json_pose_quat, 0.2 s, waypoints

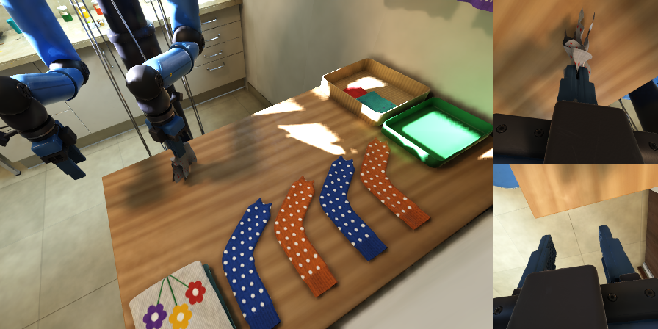R 405 -266 150, 1 0 -100, 100 -2 1, 54. L 452 -4 112, 5 3 -100, -79 -61 -5, 2. Base. Camera 977 17 601, -60 21 -77, 43 90 -8
{"right": {"position": [0.405, -0.266, 0.150], "rotation": [0.003, 0.713, 0.702, 0.002], "gripper": 0.054}, "left": {"position": [0.452, -0.004, 0.112], "rotation": [0.022, -0.896, 0.444, -0.016], "gripper": 0.002}, "base": [0.000, 0.000, 0.000]}

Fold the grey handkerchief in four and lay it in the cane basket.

{"left": {"position": [0.464, 0.013, 0.134], "rotation": [0.039, -0.875, 0.482, -0.025], "gripper": 0.004}}
